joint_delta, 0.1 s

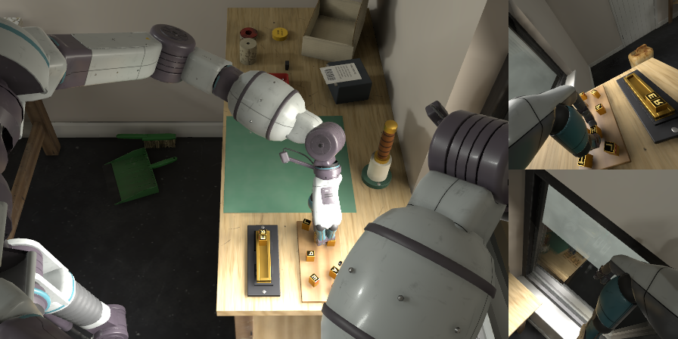R joints 97 48 -60 94 -114 91 -142, 756 -277 590, 0 0 -100, 100 0 0, 119, tips 21 -14 152, 30 130 154, 6 130 155. L joints 61 38 -73 83 95 -58 -59, 647 90 42, 0 0 -100, 1 100 0, 3, tips 21 -41 152, 25 -75 154, 9 -55 80. Torso joints 567. Base. Camera 344 -610 1244, 12 61 -78, 98 -18 1

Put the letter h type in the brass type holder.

R501500500501500500500500t500500500 L507504499509502497507497t502479493i503520493m500499499
